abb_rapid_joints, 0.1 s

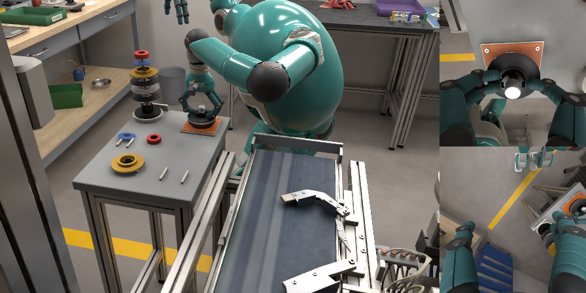R joints 27 145 38 114 -29 90 141, 317 -194 272, 0 0 -100, 0 100 0, 126, tips 0 -75 146, 12 74 147, -12 74 147. L joints 106 66 -64 130 -81 93 41, 376 129 40, -3 -1 -100, 67 -74 -2, 40, tips 0 30 130, 12 -26 131, -12 -27 131. Torso joints 381. Base. Camera 831 1094 597, -40 -75 -53, -88 47 0
T_ROB_R: MoveAbsJ [26.7,144.6,37.7,114.2,-29.4,89.8,141.4], vmax, fine, tool0;
T_ROB_R: g_MoveTo 126.1;
T_ROB_R: Set_thumb [0.0,-74.9,145.6];
T_ROB_R: Set_index [11.5,73.6,146.7];
T_ROB_R: Set_middle [-11.5,73.6,146.7];
T_ROB_L: MoveAbsJ [105.8,65.8,-63.7,129.9,-80.7,92.8,41.2], vmax, fine, tool0;
T_ROB_L: g_MoveTo 39.7;
T_ROB_L: Set_thumb [0.0,30.2,129.7];
T_ROB_L: Set_index [11.5,-26.3,130.9];
T_ROB_L: Set_middle [-11.5,-27.0,130.7];
Set_torso [380.7];
Set_base [0.0,0.0,0.0];

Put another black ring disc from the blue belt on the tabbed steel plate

T_ROB_L: MoveAbsJ [105.9,65.8,-63.7,129.9,-80.6,92.8,41.2], vmax, fine, tool0;
T_ROB_L: g_MoveTo 38.7;
T_ROB_L: Set_thumb [0.0,30.7,129.7];
T_ROB_L: Set_index [11.5,-26.8,130.9];
T_ROB_L: Set_middle [-11.5,-27.5,130.7];
Set_base [0.1,-0.2,0.0];
